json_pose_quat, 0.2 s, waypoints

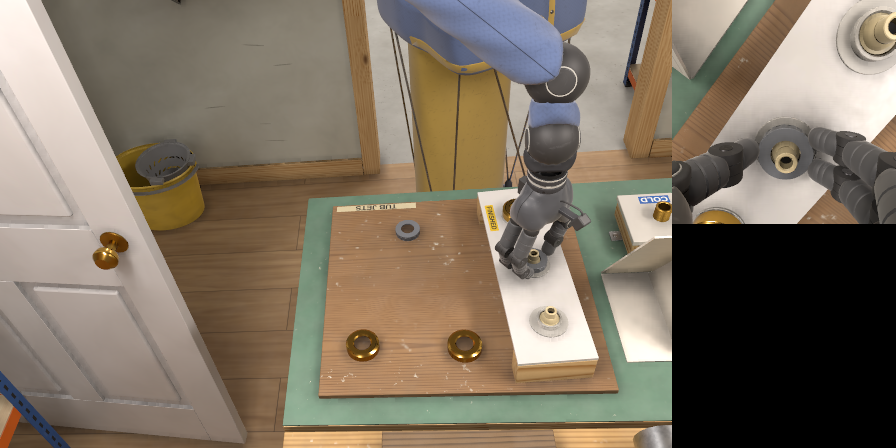R 720 -367 978, -1 0 -100, 18 -98 0, 42, tips 0 -33 176, 15 30 178, -15 33 178. Base. Camera 1328 -889 1880, -68 19 -71, 39 91 -13
{"arm": {"position": [0.720, -0.367, 0.978], "rotation": [0.000, 0.996, 0.089, -0.005], "gripper": 0.042, "thumb": [0.000, -0.033, 0.176], "index": [0.015, 0.030, 0.178], "middle": [-0.015, 0.033, 0.178]}, "base": [0.000, 0.000, 0.000]}

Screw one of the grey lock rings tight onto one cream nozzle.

{"arm": {"position": [0.720, -0.368, 0.978], "rotation": [0.003, 0.992, -0.128, -0.004], "gripper": 0.026, "thumb": [0.000, -0.017, 0.172], "index": [0.015, 0.021, 0.175], "middle": [-0.015, 0.020, 0.175]}}
